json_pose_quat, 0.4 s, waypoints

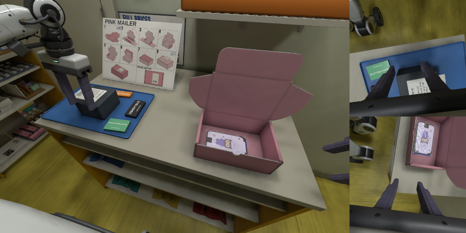R 368 -256 951, 25 18 -95, 97 0 25, 50. L 423 438 902, -12 5 -99, 4 100 5, 70. Base. Head 16 45. Camera 148 22 1218, 68 20 -71, 28 -96 0
{"right": {"position": [0.368, -0.256, 0.951], "rotation": [0.027, 0.691, 0.705, 0.154], "gripper": 0.050}, "left": {"position": [0.423, 0.438, 0.902], "rotation": [0.059, -0.020, -0.998, -0.026], "gripper": 0.070}, "base": [0.000, 0.000, 0.000], "head": [0.281, 0.787]}

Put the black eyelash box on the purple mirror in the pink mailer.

{"right": {"position": [0.368, -0.256, 0.950]}, "left": {"position": [0.466, 0.384, 0.921], "rotation": [0.042, -0.292, -0.956, -0.006], "gripper": 0.110}, "head": [0.278, 0.786]}
